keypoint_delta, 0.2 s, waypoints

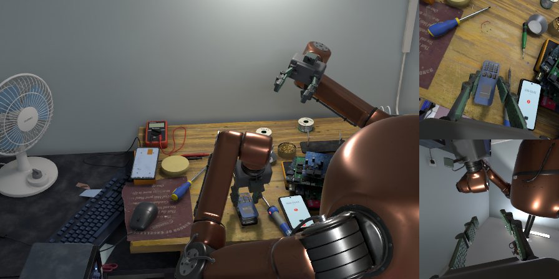R 195 859 1470, -36 -12 -93, 89 25 -38, 62. L 73 1179 1420, -8 92 39, 98 0 21, 46. Camera 1230, -1 57 82, 100 2 0

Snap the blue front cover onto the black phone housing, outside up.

R500500500500501500500501500 L500502501488499498512499503
